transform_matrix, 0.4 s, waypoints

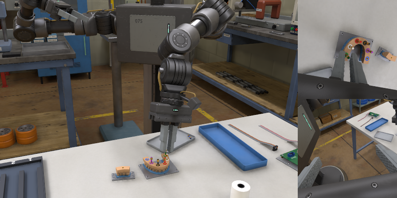R 378 -227 340, -8 90 -42, 99 13 10, 110. L 761 222 53, 34 -1 -94, 60 -76 23, 12. Camera 1465 377 480, -89 -26 -37, -28 96 0
right matrix: -0.149 0.986 -0.077 0.378 0.405 0.132 0.905 -0.227 0.902 0.103 -0.419 0.340; gripper: 0.110
left matrix: 0.720 0.605 0.341 0.761 0.647 -0.763 -0.012 0.222 0.253 0.230 -0.940 0.053; gripper: 0.012

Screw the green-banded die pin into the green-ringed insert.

right matrix: -0.148 0.986 -0.077 0.378 0.405 0.131 0.905 -0.226 0.902 0.103 -0.419 0.340
left matrix: 0.350 0.871 0.345 0.762 0.930 -0.368 -0.014 0.221 0.115 0.325 -0.939 0.053
